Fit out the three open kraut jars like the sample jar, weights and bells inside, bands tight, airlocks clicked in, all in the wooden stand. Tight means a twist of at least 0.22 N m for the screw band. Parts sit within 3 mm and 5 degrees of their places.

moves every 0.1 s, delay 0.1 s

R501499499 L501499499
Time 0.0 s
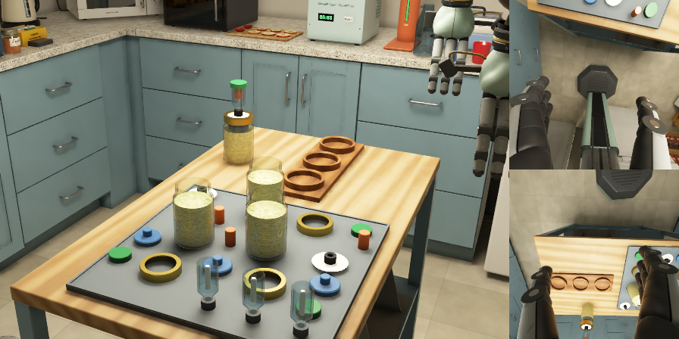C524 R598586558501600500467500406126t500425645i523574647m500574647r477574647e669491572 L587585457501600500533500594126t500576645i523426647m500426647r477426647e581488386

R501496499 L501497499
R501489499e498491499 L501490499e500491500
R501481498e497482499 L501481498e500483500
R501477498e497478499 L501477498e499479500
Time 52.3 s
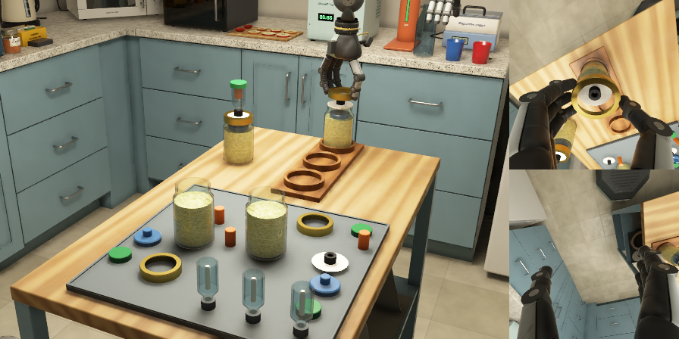C524 R636575686501600499440500420126t500425645i523574647m500574647r477574647e707479677 L557615631500600500555500417068t500546644i523466646m500460646r477468646e565516561

L500499497
L500500496
L500500496
hold
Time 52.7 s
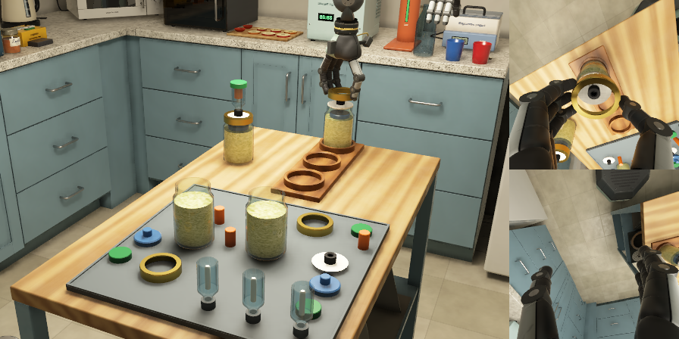C524 R635575686501600499440500420126t500425645i523574647m500574647r477574647e707479677 L556615630500600500555500416068t500546644i523466646m500460646r477468646e565516561

L500499498
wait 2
L499501499
L498504500
L498508500
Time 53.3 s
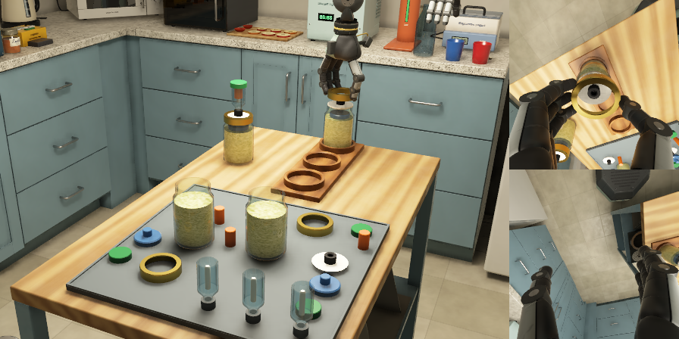C524 R635575686501600499440500420126t500425645i523574647m500574647r477574647e707479677 L556615630500600500555500416068t500546644i523466646m500460646r477468646e565517561

L500510499
L500511498
L500510498
L501508498
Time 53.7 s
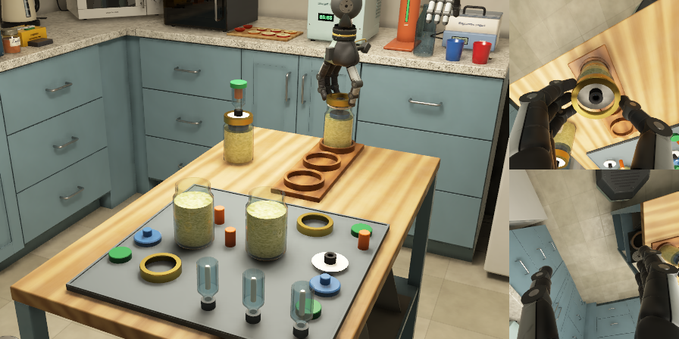C524 R635575686501600499440500420126t500425645i523574647m500574647r477574647e707479677 L555619631500600500555500416068t500546644i523466646m500460646r477468646e565520562

L501504499501502500500
L500501499501511500500
L501500498500523500500
L501500499500537500500e506489506
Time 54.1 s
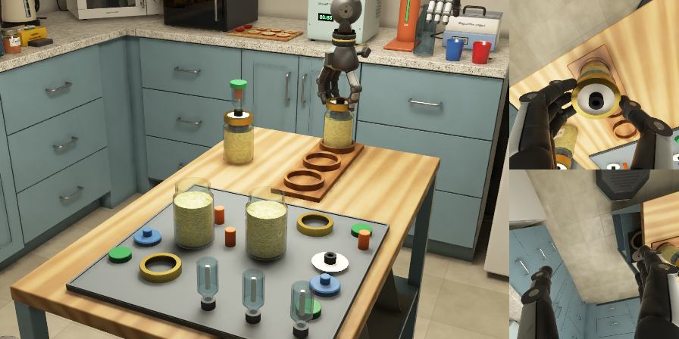C524 R636575686501600499440500420126t500425645i523574647m500574647r477574647e707479677 L556622631500600500553500415068t500546644i523466646m500460646r477468646e565521562

L501500499500546500500
L501500499500551500500
L501500499500552500500
L501500498500551500500e504495504
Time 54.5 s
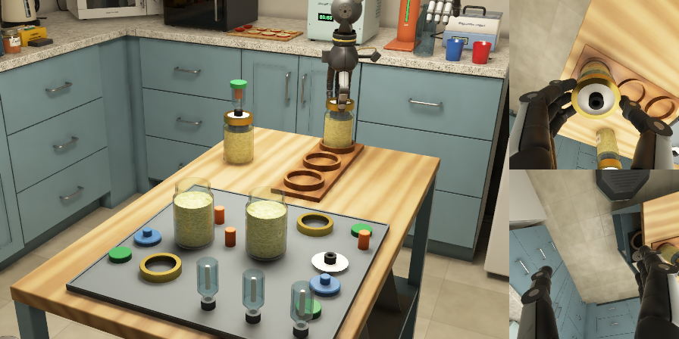C524 R636575686501600499440500420126t500425645i523574647m500574647r477574647e707480677 L556622631500600500487500401068t500546644i523466646m500460646r477468646e567516564

L501500498500552500500e501500501
L501500498500552500500e501503502
L501500498500551500500e501503502
L501500498500552500500e501503502
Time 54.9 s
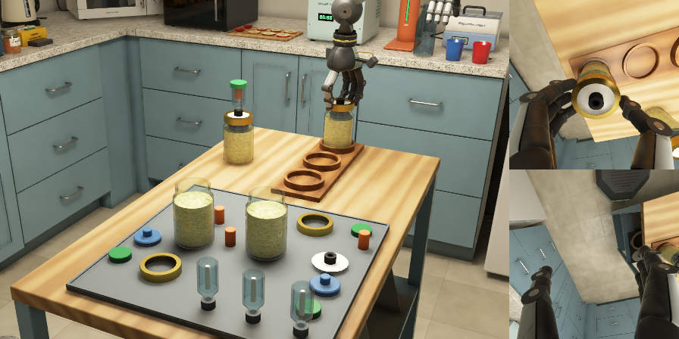C524 R636575686501600499440500420126t500425645i523574647m500574647r477574647e707480677 L557622631501600500428501431067t500546644i523466646m500460646r477468646e568514564

L501500498500552500500e501503502
L501500497500552500500e501503502
L500500497500552500500
L500500498500551500500e502502503
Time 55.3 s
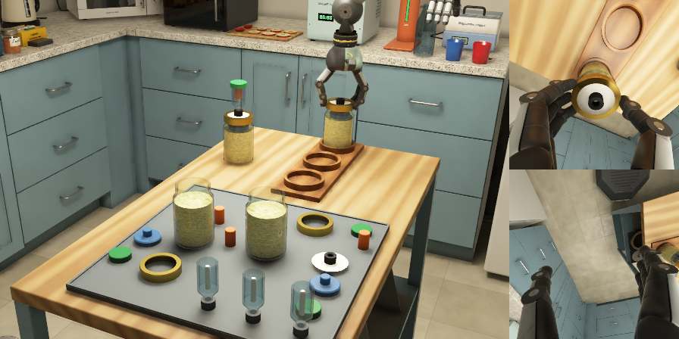C524 R636575686501600499440500420126t500425645i523574647m500574647r477574647e707479677 L557622631501600500401501511067t500546644i523466646m500460646r477468646e568514564

L500500498500551500500e500505501
L500500497501552500500e500503501
L500500498501551500500e501502502
L500500498500551500500e501503502
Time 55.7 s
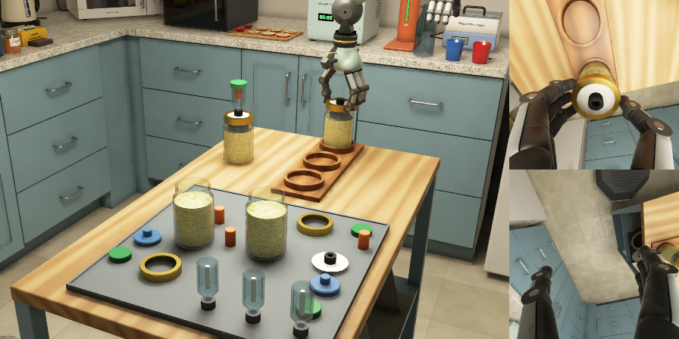C524 R636575686501600499440500420126t500425645i523574647m500574647r477574647e707480677 L557622630501600500429501571067t500546644i523466646m500460646r477468646e568514564

L500500498500552500500e501503502
L499500498500552500500e501503502
L499500498500552500500e502502503
L500500499500551500500e502502503
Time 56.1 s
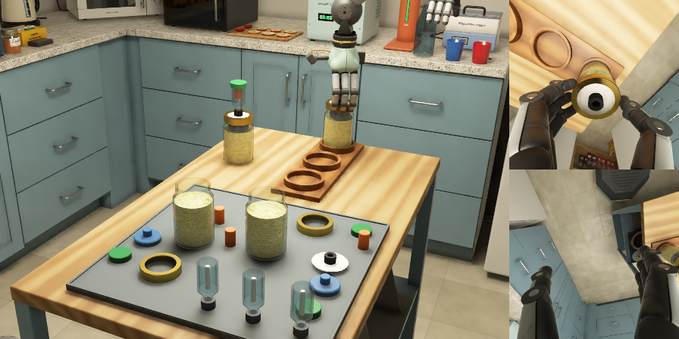C524 R635575686501600499440500420126t500425645i523574647m500574647r477574647e707479677 L556622630501600499508501600067t500546644i523466646m500460646r477468646e568514564

L500500499501551500500e501502502
L500500499501552500500e501505503
L500500499500550500500t500480498i500511499m500510499r500511498
L500500499500543500500t500493500i500504500m500503500r500504500
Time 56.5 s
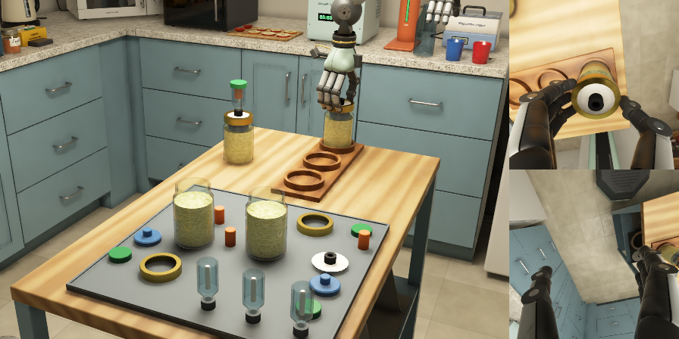C524 R635575686501600499440500420126t500425645i523574647m500574647r477574647e707479677 L556623630500600500576500565067t500546644i523466646m500460646r477468646e568514564

L500500499500533500500t500501500i500499500m500499500r500499500
L500500499500519500500
Lt500501500
Li500499500m500499500r500499500
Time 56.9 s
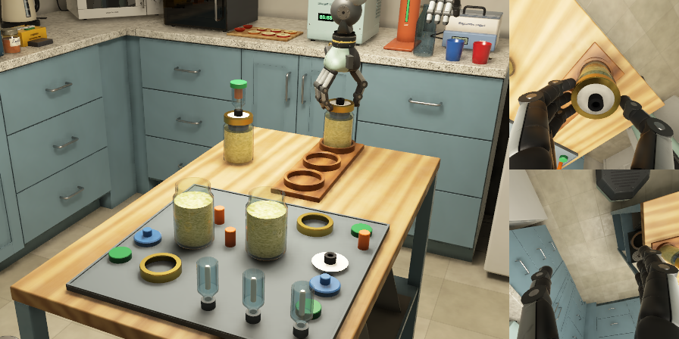C524 R636575686501600499440500420126t500425645i523574647m500574647r477574647e707479677 L556623630500600499598500522071t500547644i523464646m500458646r477466647e569511565

Lt500503500i500497500m500497500r500497500
Lt500506500i500491500m500493500r500491500
Lt500507500i500487500r500486500
Lt500504500i500490500
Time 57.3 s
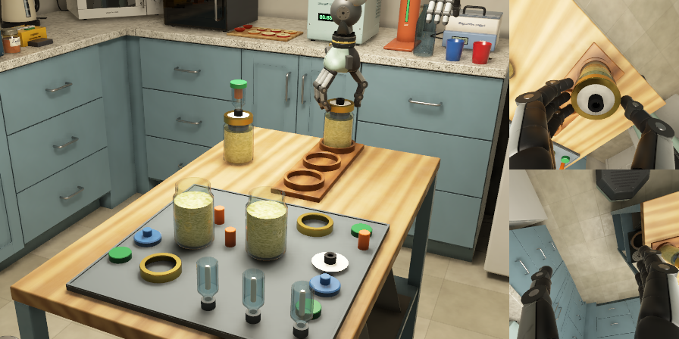C524 R635575686501600499440500420126t500425645i523574647m500574647r477574647e707479677 L556623630500600499598500521077t500550645i523461646m500455646r477463647e569511565

Lt500501500i500495500
L501499498501497500500t500498500r500498500
L501498498500487500500t500497500
L501498497500474500500t500497500
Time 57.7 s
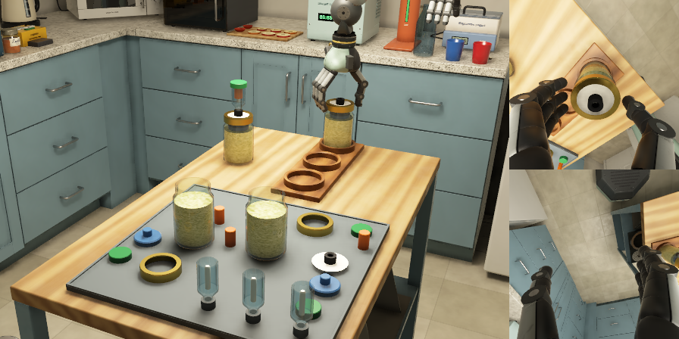C524 R636575686501600499440500420126t500425645i523574647m500574647r477574647e707479677 L556623630500600500597500526083t500553645i523452647m500452646r477452647e569511565

L501499498500460500500
L501499497500451500500
L501500497500448500500
L501500498500448500500
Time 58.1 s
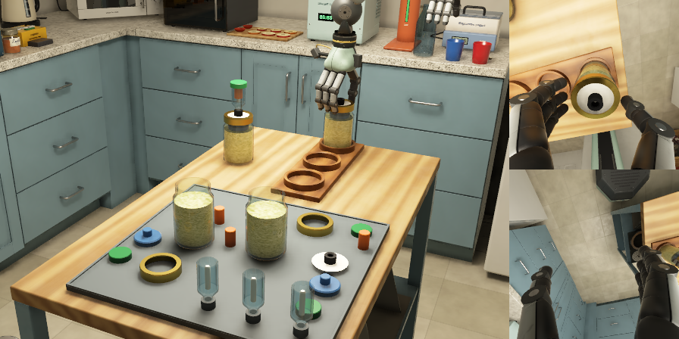C524 R635575686501600499440500420126t500425645i523574647m500574647r477574647e707479677 L556622630500600500564500577081t500551645i523452647m500452646r477451647e567515563

L502499498500448500500
L502499498500447500500
L502500498500447500500
L501499499500447500500e500509501
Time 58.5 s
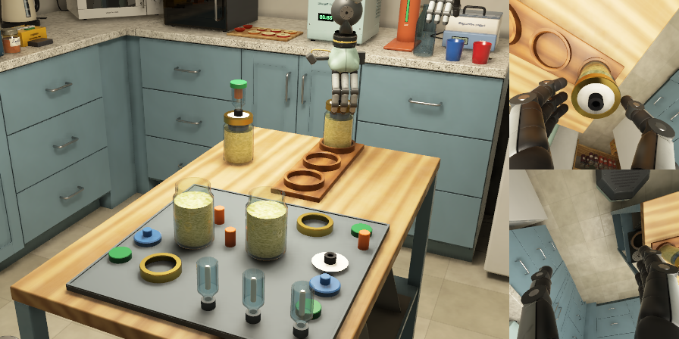C524 R635575686501600499440500420126t500425645i523574647m500574647r477574647e707479677 L556622630501600500491500600081t500551645i523452647m500452646r477451647e565522561

L501499499500448500500e502501503
L501499500500448500500
L501499500500447500500e503500504
L501501498499448500500e502500504
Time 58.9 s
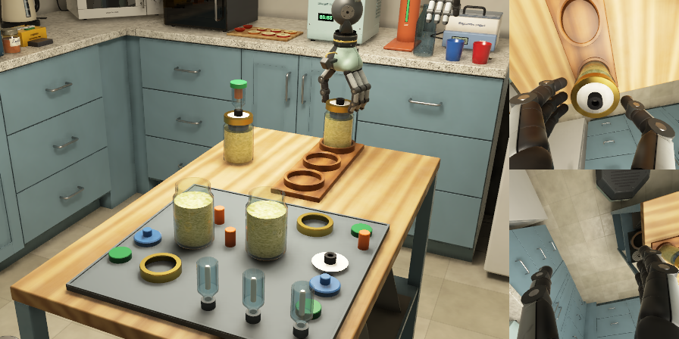C524 R636575686501600500440500420126t500425645i523574647m500574647r477574647e707479677 L557623630501600500423501564081t500551645i523452647m500452646r477451647e564524561

L500498500500447500500e502502503
L500498500500447500500e501502503
L500499499500447500500e502502503
L500500499500448500500e501501503
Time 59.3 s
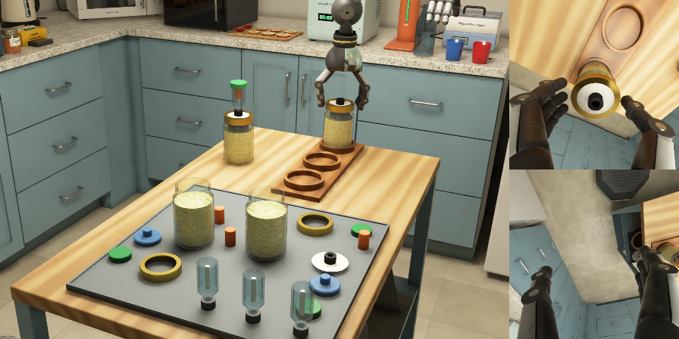C524 R635574686501600499440500420126t500425645i523574647m500574647r477574647e707479677 L557622631501600500400501490081t500551645i523452647m500452646r477451647e565524561

L500499499500448500500e502501503
L500499499500450500500t500497500i500503500m500503500r500502500e502502503
L500499498500459500500t500495500i500505500m500506500r500505500
L500499498500468500500i500505500e502499503
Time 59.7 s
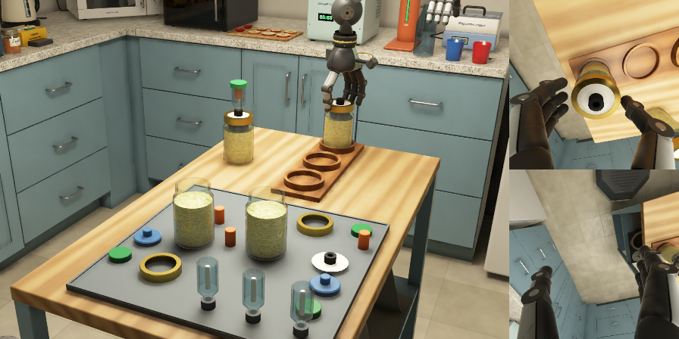C524 R636575686501600499440500420126t500425645i523574647m500574647r477574647e707480677 L556622631500600500434501425079t500550645i523453647m500453646r477452647e565524562

L500500498500484500500t500496500i500505500m500506500r500505500
Lt500502500i500505500m500505500r500505500
Li500505500m500505500r500505500
L501499498500500500500i500505500m500500501r500505500
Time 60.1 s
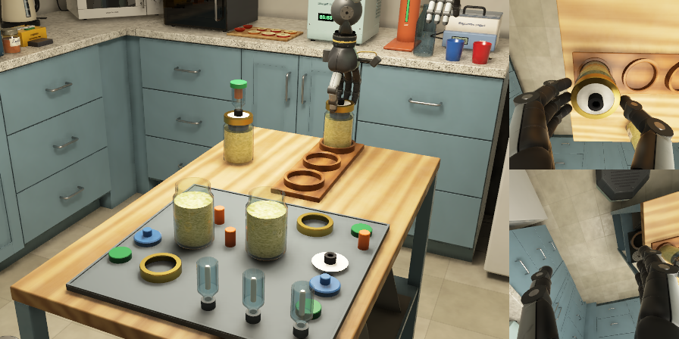C524 R635575686501600499440500420126t500425645i523574647m500574647r477574647e707479677 L556623631500600500451500413072t500548645i523458647m500458646r477458647e565524562

Li500505500r500505500
L500499498i500505500r500505500
Li500505500r500505500
Li500505500r500505500
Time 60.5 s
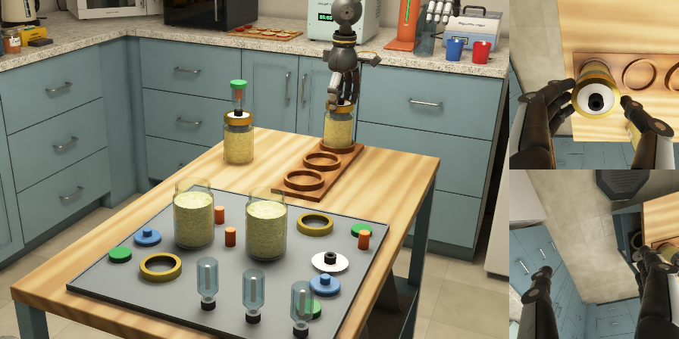C524 R636575686501600499440500420126t500425645i523574647m500574647r477574647e707479677 L556622631500600500451500413074t500549645i523464647m500458647r477464647e565524562

Li500499500r500505500
Lt500495501i500501500m500501500r500501500
Lt500485500i500506499m500506499r500505499
L500500498500502500500t500476498i500511498m500511499r500510498
L501501498501506500500t500474496i500514497m500513498r500514497
L501500498501514500500t500474496i500515497m500514498r500515497
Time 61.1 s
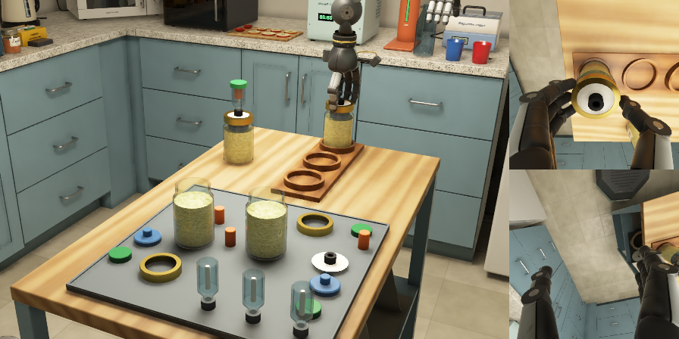C524 R635575686501600499440500420126t500425645i523574647m500574647r477574647e707479677 L556623631500600500450500413069t500546645i523466647m500459647r477466647e565524562

L501500498500525500500i500515497
L501500498500539500500
L502500498500548500500e505488505
L501500498500553500500
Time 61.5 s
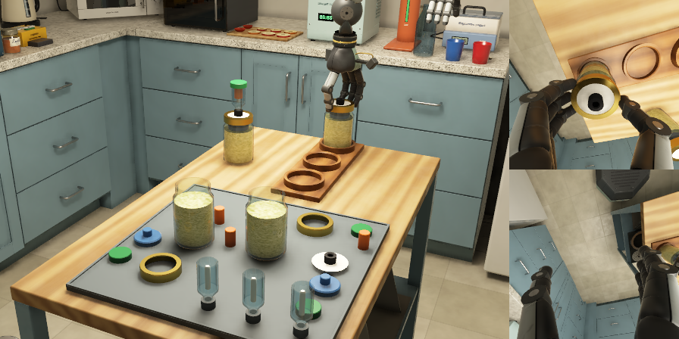C524 R636575686501600499440500420126t500425645i523574647m500574647r477574647e707479677 L556623631500600500423501437068t500545645i523466646m500460647r477467647e565521562

L501500498500553500500
L501500498500553500500
L501500497500553500500
L501501497500554500500e502498502
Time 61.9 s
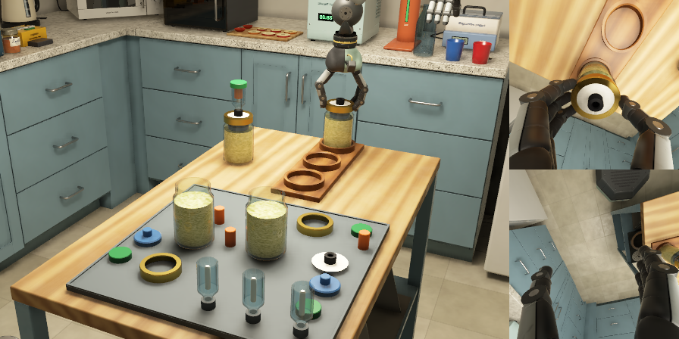C524 R636574686501600499440500420126t500425645i523574647m500574647r477574647e707480677 L557623631501600500401501511067t500545645i523466646m500460647r477467647e568515564

L500502497500553500500e500504501
L500503497500553499500e500505501
L500504497500553500500e501507503
L500505497500553500500e500508502
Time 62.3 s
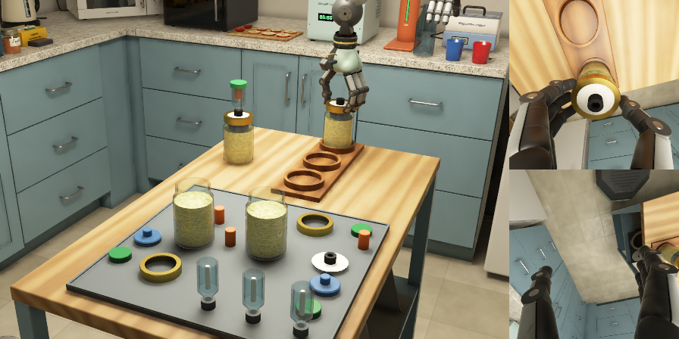C524 R636575686501600500440500420126t500425645i523574647m500574647r477574647e707479677 L557623630501600500439501579067t500545645i523466646m500460647r477467646e568514564

L499506497500554500500e501507503
L499506498500554500500e502506504
L499506498500553500500e502506504
L499506498500553500500e502506504
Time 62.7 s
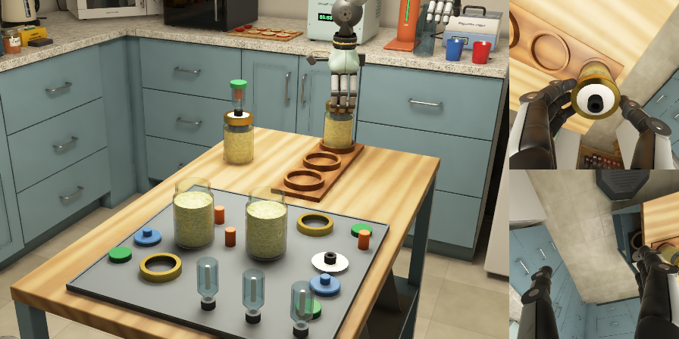C524 R636575686500600499440500420126t500425645i523574647m500574647r477574647e707479677 L556623630500600500505500600067t500545645i523466646m500460646r477467646e568515564

L499506498500549500500e500506501
L500506498500537500500e500506501
L500506497500522500500e502505504
L501506497499512500500
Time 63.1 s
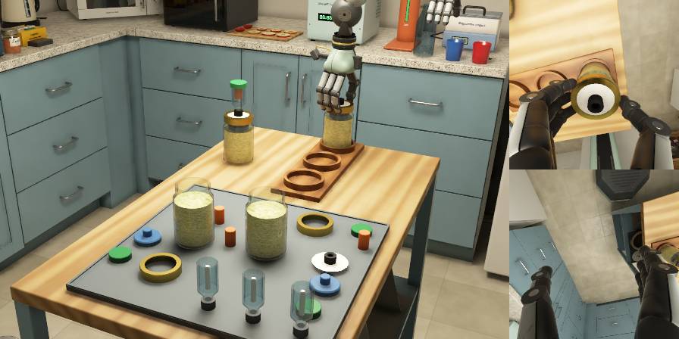C524 R636575686501600499440500420126t500425645i523574647m500574647r477574647e707480677 L556624630500600500573500568067t500545645i523466646m500460646r477467646e568515564

hold
hold
hold
L501501497
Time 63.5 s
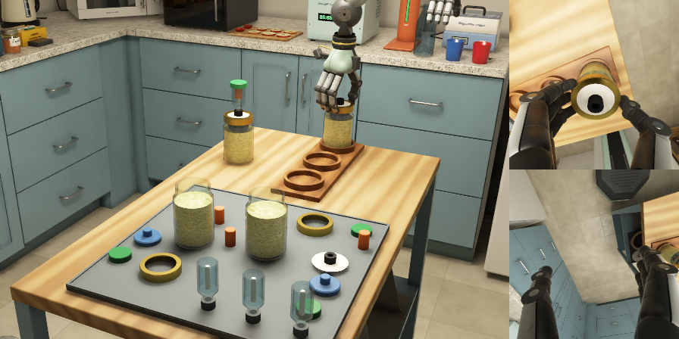C524 R636575686501600499440500420126t500425645i523574647m500574647r477574647e707479677 L556624630500600500579500561067t500545645i523466646m500460646r477467646e568515564

L501497497
L501497497
Lt500480497i500511498m500510499r500511498
L501498498t500493500i500504500m500503500r500504500
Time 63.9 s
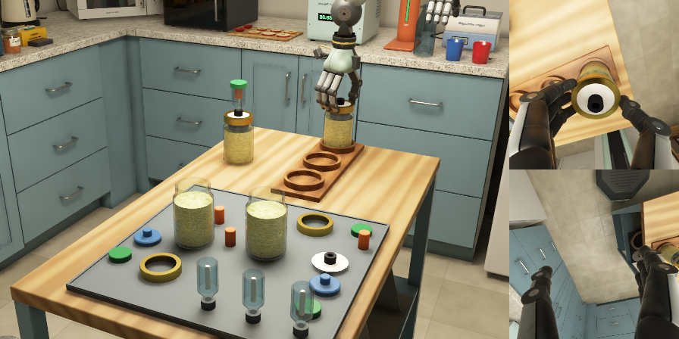C524 R635575686501600499440500420126t500425645i523574647m500574647r477574647e707479677 L556623630500600499580500560068t500545645i523466646m500460646r477467646e568514564

L501500498t500501500i500499500m500499500r500499500
hold
L500500498i500499500m500499500
Lt500501500r500499500
Lt500503500i500497500m500497500r500497500
